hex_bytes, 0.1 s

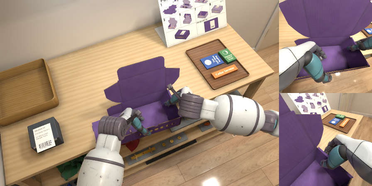R 99 952 561, -52 83 20, 66 24 71, 32, tips 25 37 155, 29 85 155, 6 93 155. L -30 967 447, 59 80 -4, 38 -33 -86, 70, tips 20 -11 153, 30 -103 154, 7 -101 153. Base. Camera 1808, -4 84 54, 100 5 0

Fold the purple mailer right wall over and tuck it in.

7FA7F781578783886ADA67FC7DB7FC80183180980082C7F38008008008008008006D0800800800800800800800800800800800800
